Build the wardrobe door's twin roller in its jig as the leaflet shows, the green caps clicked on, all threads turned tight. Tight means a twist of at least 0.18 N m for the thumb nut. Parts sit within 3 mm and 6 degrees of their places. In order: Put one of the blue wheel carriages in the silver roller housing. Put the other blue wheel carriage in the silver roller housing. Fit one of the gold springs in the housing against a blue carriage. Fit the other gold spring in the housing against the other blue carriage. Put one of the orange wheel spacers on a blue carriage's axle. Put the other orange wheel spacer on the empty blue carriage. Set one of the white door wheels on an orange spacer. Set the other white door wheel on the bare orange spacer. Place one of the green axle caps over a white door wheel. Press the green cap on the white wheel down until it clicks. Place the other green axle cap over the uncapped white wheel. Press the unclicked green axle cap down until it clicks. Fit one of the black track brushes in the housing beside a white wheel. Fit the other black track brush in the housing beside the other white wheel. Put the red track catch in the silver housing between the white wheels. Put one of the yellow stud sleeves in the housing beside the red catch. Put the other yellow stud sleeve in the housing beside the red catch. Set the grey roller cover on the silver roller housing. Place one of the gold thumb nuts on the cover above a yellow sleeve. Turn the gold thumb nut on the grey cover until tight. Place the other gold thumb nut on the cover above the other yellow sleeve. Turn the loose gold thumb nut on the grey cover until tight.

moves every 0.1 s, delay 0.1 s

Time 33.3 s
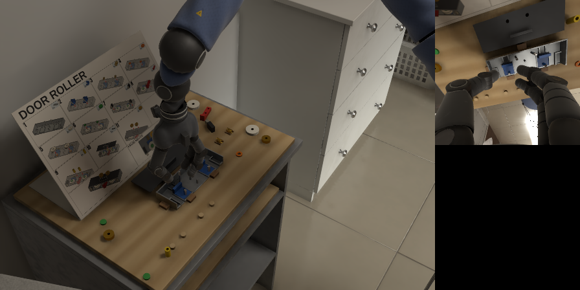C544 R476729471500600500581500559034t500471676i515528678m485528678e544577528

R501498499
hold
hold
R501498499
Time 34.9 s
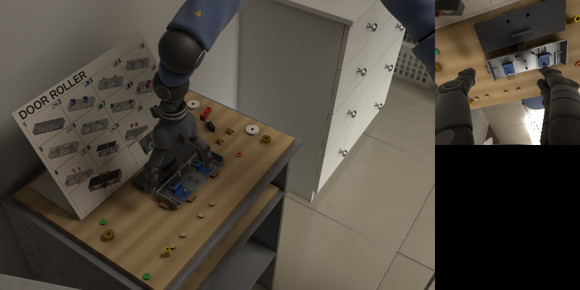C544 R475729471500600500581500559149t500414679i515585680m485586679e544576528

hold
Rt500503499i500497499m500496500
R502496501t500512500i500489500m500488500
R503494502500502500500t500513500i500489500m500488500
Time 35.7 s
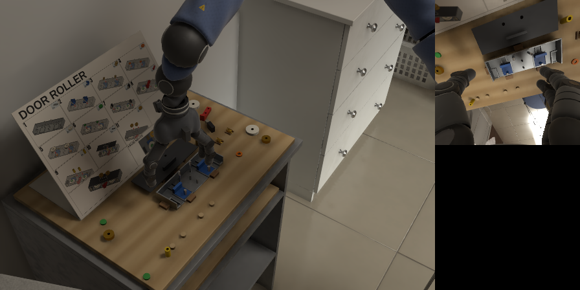C544 R477726474499600500584501555128t500424677i515574679m485574678e547575530

R509494514501508500500t500506500i500490500m500489500
R509495514501508500500t500507500i500489500m500489500e508497505
R509495515500509500500t500508500i500489500m500489500e509497506
R509496515500509500500t500509500i500489500m500488500e509500508
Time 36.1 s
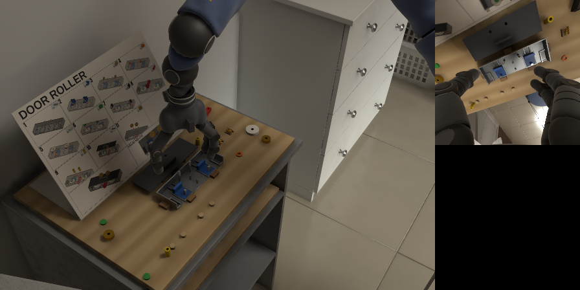C544 R480724480500600500590500543104t500432677i515560679m485558678e554572534

R510497514500508500500t500509500i500489500m500488498
R510498514500508500500t500509499i500489495m500488492
R509498515500509500500t500509500i500488490m500488486
R509498515500509500500t500509500i500488484m500488485
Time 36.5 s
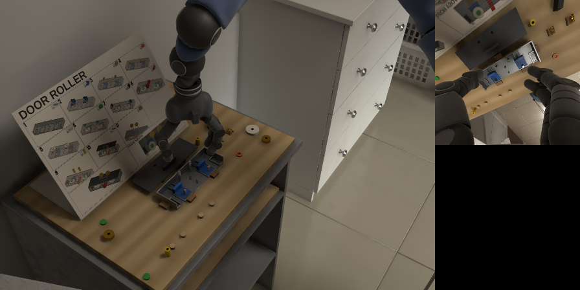C544 R484724487500600500595501531078t500443677i515545676m485542673e559572538

R509498514501508500500t500511495i500489486m500489489
R510499514501508500500t500512490i500489492m500490495
R509499514500509500500t500512486i500490497m500491499
R509500515500509500500t500512487i500489499m500495500
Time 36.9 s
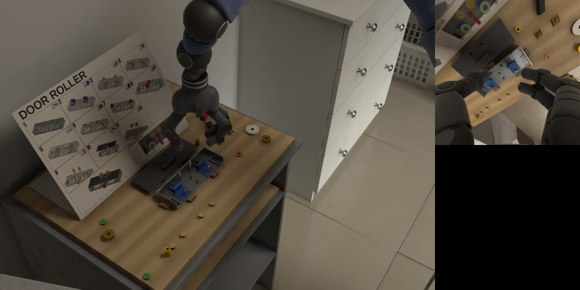C544 R487724492499600500598500520053t500455672i515532661m485530660e563571540

R510500515500509500500t500510491i500494499m500495500
R510501514500509500500t500507496i500495500m500494500
R509501514500508500500t500505499i500496500
R510501515500508499500t500505500i500497500
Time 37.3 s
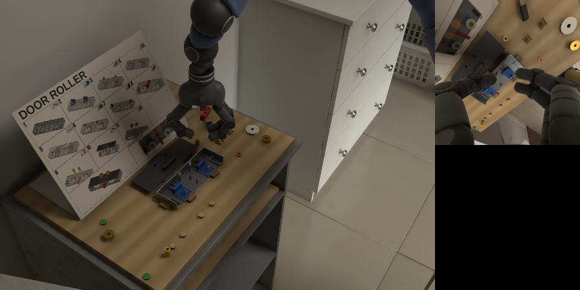C544 R491725499499600500600501505030t500469659i515522660m485522660e569571544

R510502514500508500500t500508500
R509502514501508500500t500506500
R509503514501508500500t500505500
R509503514500509500500t500500499i500498499m500499499
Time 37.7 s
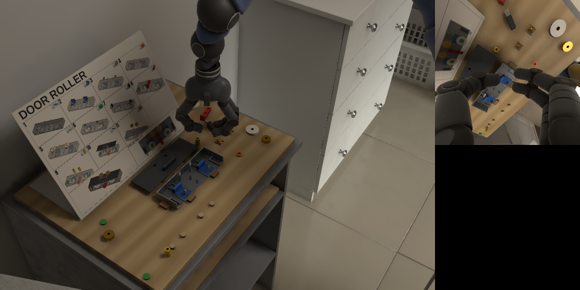C544 R494726506500600500600500493021t500477659i515520660m485520660e572571546

R509504513500508500500t500501500i500499500m500500499
R509505514500508500500i500500501
R508506513500508500500i500501500m500501500
R508507513500508500500
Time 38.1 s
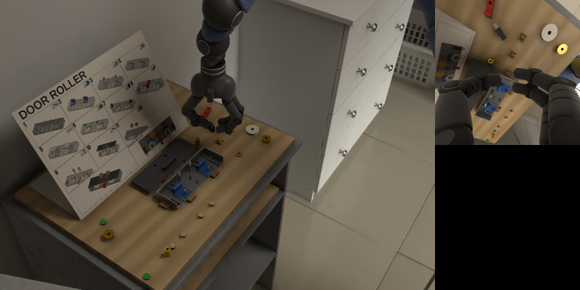C544 R498729512500600500598500481019t500478659i515520660m485520660e575571548

R508508512501507500500
R508509511500506500500
R507510509500506500500
R506511508500505500500
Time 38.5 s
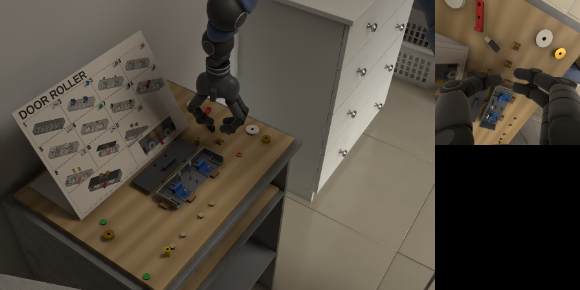C544 R500733517500600500596500471019t500478659i515520660m485520660e577573550

R505513507501504500500
R504512504
R503509502500501500500
R502505501
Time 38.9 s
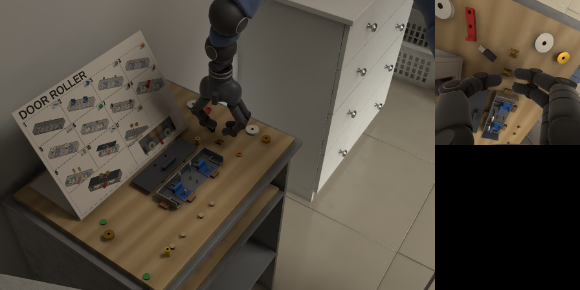C544 R502739519500600500594500466019t500478659i515520660m485520660e575576551

R501502500
hold
hold
hold
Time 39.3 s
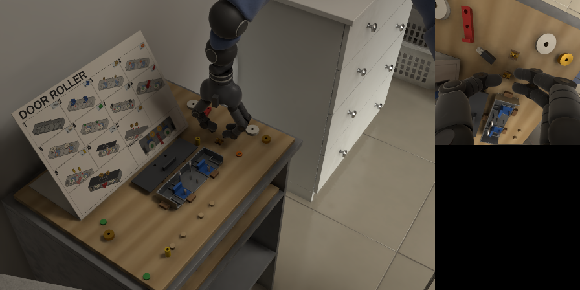C544 R502740520500600500594500466019t500478659i515520660m485520660e575577551

hold
hold
hold
R501499501
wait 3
R502501499500501501500
R502505500
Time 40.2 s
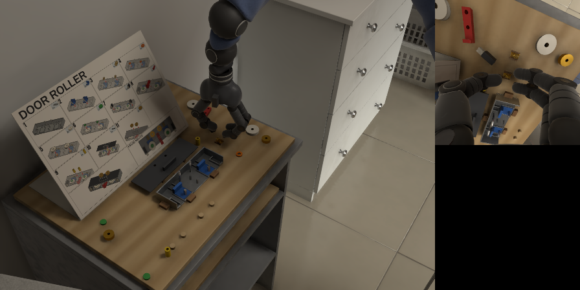C544 R502741520500600500594500466019t500478659i515520660m485520660e575577552

R501510500
R501512500
R501510500
R501505500
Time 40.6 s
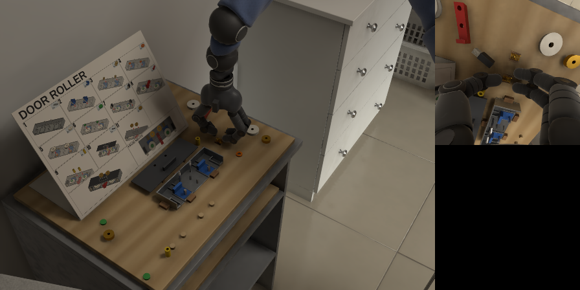C544 R502746520500600500594500465019t500478659i515520660m485520660e572580553

hold
hold
hold
hold
Rt500504500i500496500m500496500
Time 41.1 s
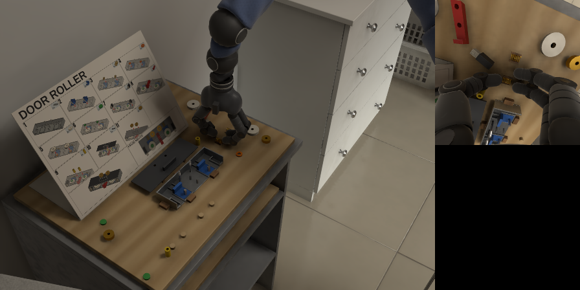C544 R502746520499600500594501465019t500478659i515520660m485520660e572581553

R501499500t500505500i500495500
Rt500505500m500495500
R501499500t500504500i500495500m500495500
Rt500499500i500495500m500501500
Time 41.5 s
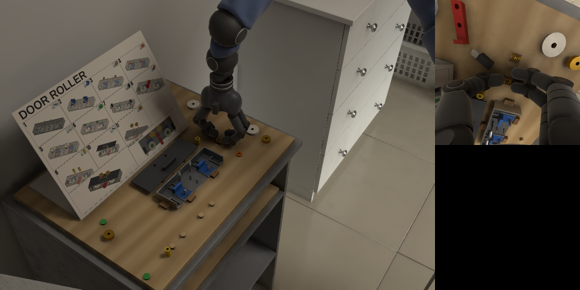C544 R502746520499600500594501465011t500482659i515515660m485517661e572581553

Rm500500499
Rt500498499i500495500
Ri500495500
hold
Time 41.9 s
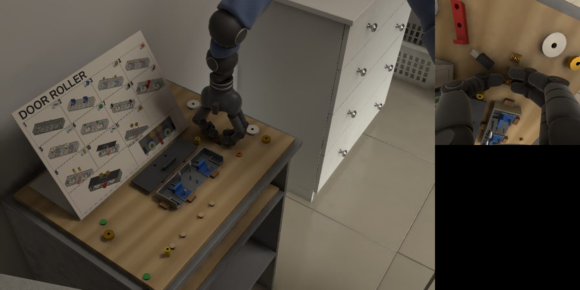C544 R502747520500600500594501465010t500481659i515509660m485517660e572581553

Rt500503499i500500499m500499500
Rt500504500i500498500m500497500
Rt500506500m500496500
Rt500501500i500500501m500499500
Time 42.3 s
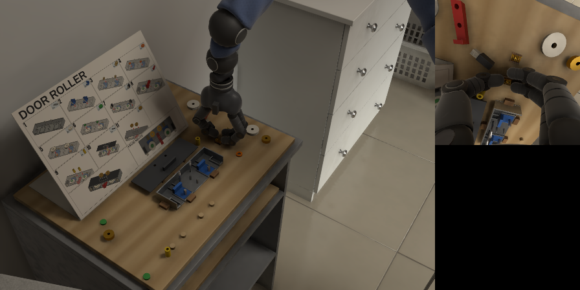C544 R502746520499600500594501465007t500483659i515507660m485517661e572581553

Rt500502498i500500499m500498498
Rm500497498
R501497499t500503498i500498499m500496498
R501494499t500503499
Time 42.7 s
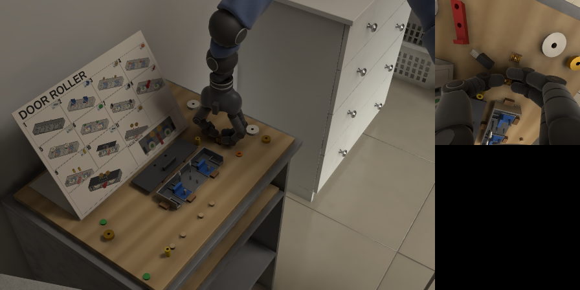C544 R502746520500600500594500465007t500483658i515507659m485517660e572581553

R501488500
R501483500m500495498
R501483500
R502488500
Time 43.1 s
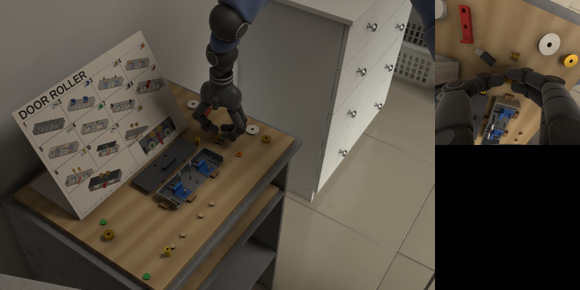C544 R502741520499600500594501465006t500483659i515505659m485517661e575577552

R502493500
hold
hold
hold
R498494494500501500500
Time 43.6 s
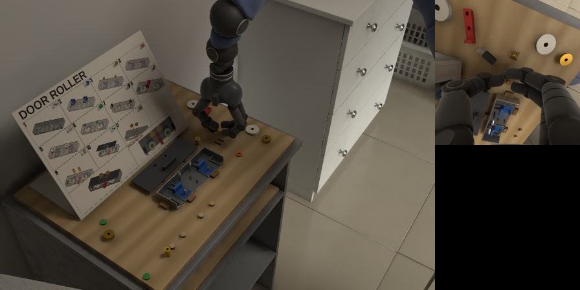C544 R502740520499600500594501465006t500483659i515505659m485517661e575576551

R493489487500502500500
R485487475500503500500
R478488465500505500500
R474495459500506499500
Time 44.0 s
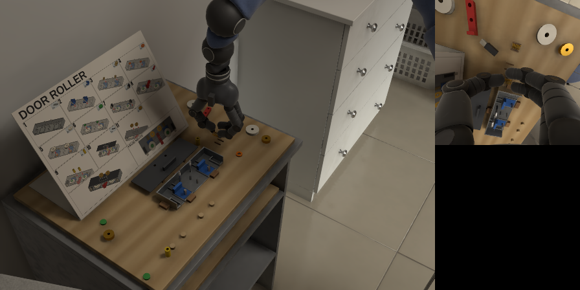C544 R497736513499600500593501462006t500483659i515505659m485517661e571578550

R475503459500505499500
R481507469500504500500
R489506481
R496503491500501501500
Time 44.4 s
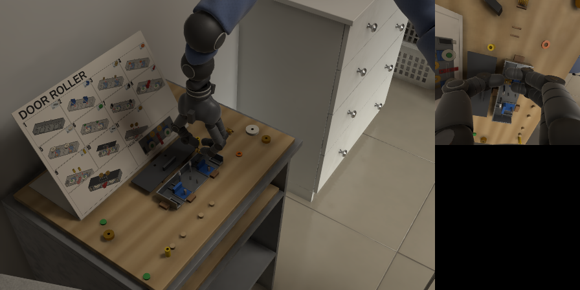C544 R487737498501600501590500456006t500483659i515505659m485517661e559587549

hold
R502498500
hold
hold
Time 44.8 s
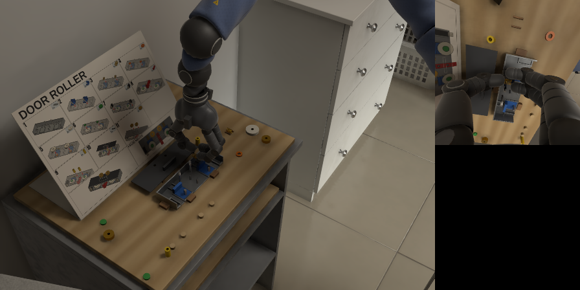C544 R487738497500600501589500455006t500483659i515505659m485517661e559588549

R501500500
R502501500
R502503500
R502504500499499500500
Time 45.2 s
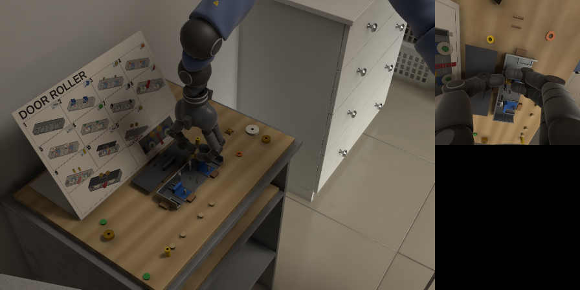C544 R487739497500600501589500455006t500483659i515505659m485517661e558588549

R502504501
R501502501500500500500
R500501500
R500501499
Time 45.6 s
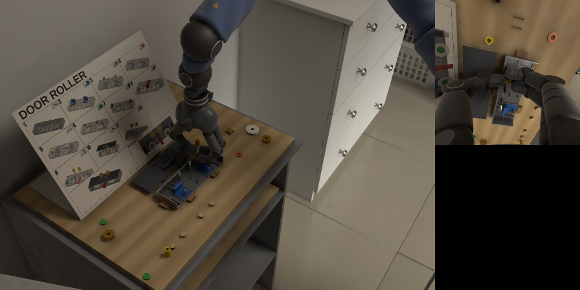C544 R487741497500600500590500456006t500483659i515505659m485517661e558589549

R501501500
R502500500
hold
hold
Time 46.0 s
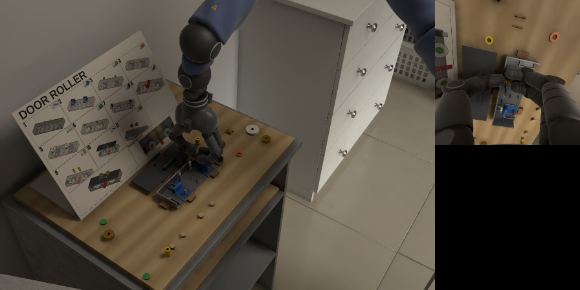C544 R487742497500600500590500456006t500483659i515505659m485517661e558590549

hold
R501499500t500501499m500498499
Rt500499500m500499500
Rt500498500i500502500m500502500
Rt500497500i500503500m500503500
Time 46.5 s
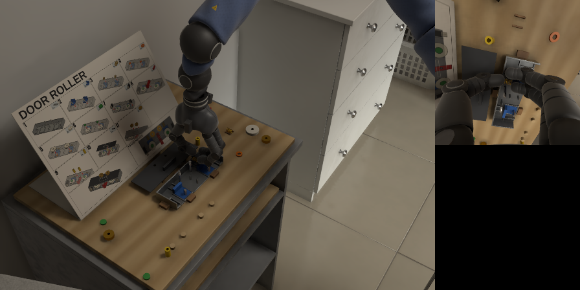C544 R487742497500600500590500456006t500482659i515506659m485517661e558590549

Rt500496500i500505500m500505500
Rt500496500m500503500
Rt500496500i500503500m500499500
Rt500499500i500504500
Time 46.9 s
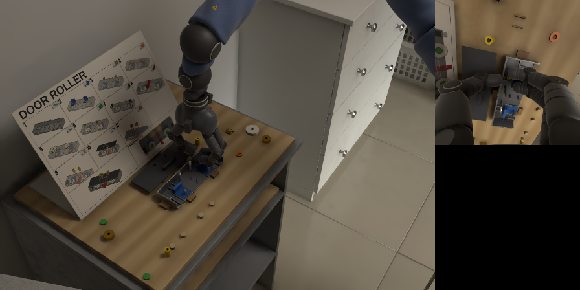C544 R487742497500600500590500456015t500478659i515510659m485521661e558590549

Rt500501500i500508501
Rt500502500
R501496499t500502500
R501493499
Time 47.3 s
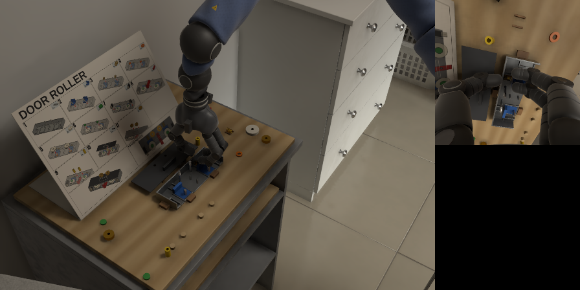C544 R487742497500600500590500456017t500479659i515517660m485519661e558590549

R503488502500501500500
R506482506500502500500
R511479514500506500500
R519480526500511500500
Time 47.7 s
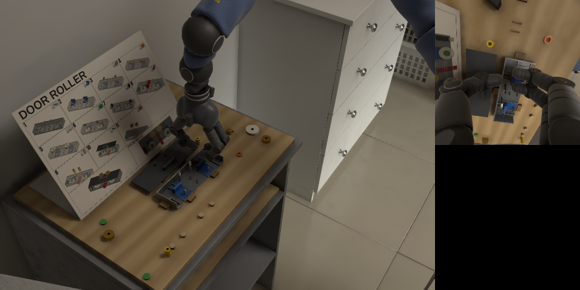C544 R489736500500600500588500452016t500480659i515518660m485519661e563584550

R526487537500515500500
R530496543500517500500
R530505543500517500500
R527513540500516500500
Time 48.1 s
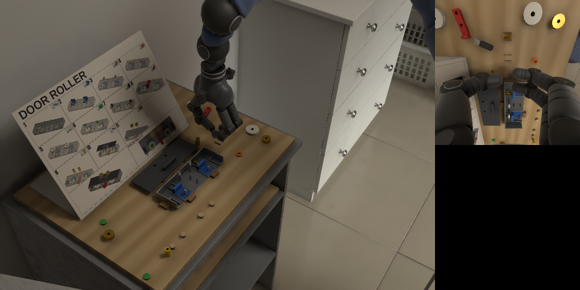C544 R500734517500600500574500433016t500480659i515518660m485519661e578577553

R521516531500512500500
R514514519500508500500
R508509509501504500500
R504504503
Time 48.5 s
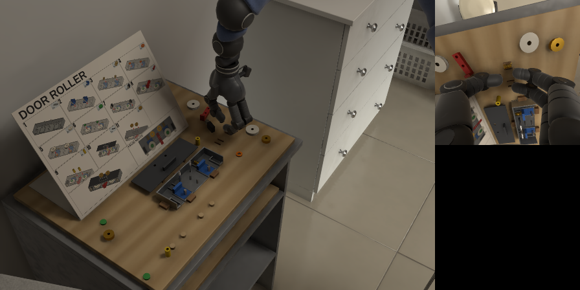C544 R506740527500600500564500423016t500480659i515518660m485519661e582578556

hold
hold
hold
R501501499t500499500i500502500m500501499
R501505498
